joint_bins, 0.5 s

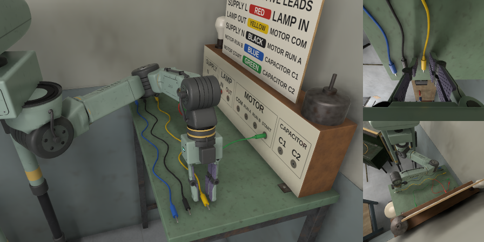R joints -44 92 70 123 -104 -93 4, 603 -158 22, 3 -21 -98, 99 10 1, 27. Torso joints 564. Base. Camera 465 -607 504, 15 84 -52, 98 -17 1

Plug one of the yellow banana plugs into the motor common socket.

128 128 128 128 127 128 128 0 128 128 128 128
